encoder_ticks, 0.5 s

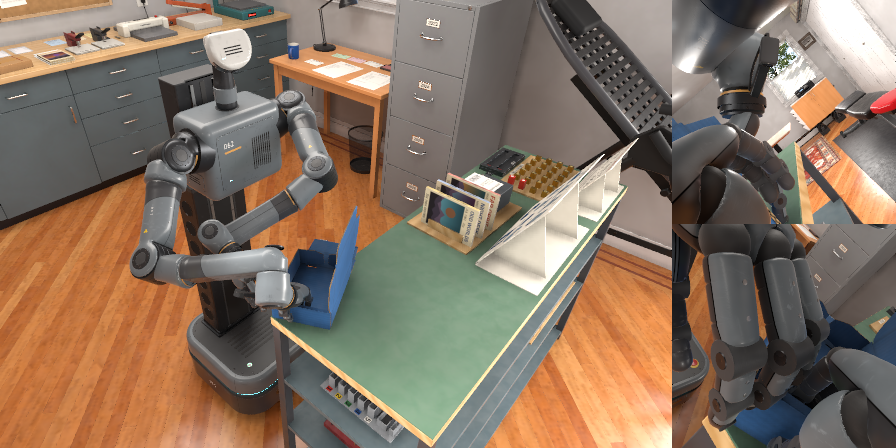R joints 32 46 -18 95 94 -101 -74, 519 -216 881, 1 3 -100, -37 93 2, 3, tips 17 39 121, 24 58 124, 6 60 123, -14 63 120. L joints 81 -8 -98 85 13 -101 117, 449 -260 910, 54 0 -84, -84 3 -54, 45, tips 17 -16 123, 26 -78 125, 6 -78 124, -16 -85 121. Torso joints 621. Base. Camera 1150 -771 1786, -53 61 -59, 75 67 1
2412,2569,1838,3134,3117,899,1207,3,17,39,121,24,58,124,6,60,123,-14,63,120,2969,1962,929,3018,2199,899,3375,45,17,-16,123,26,-78,125,6,-78,124,-16,-85,121,621,0,0,2048

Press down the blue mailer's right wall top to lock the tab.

2412,2564,1831,3121,3114,900,1199,0,19,52,116,23,50,121,6,57,122,-14,61,119,2957,1971,930,3011,2208,932,3380,45,16,-16,123,26,-78,125,6,-78,125,-14,-64,120,620,0,0,2048
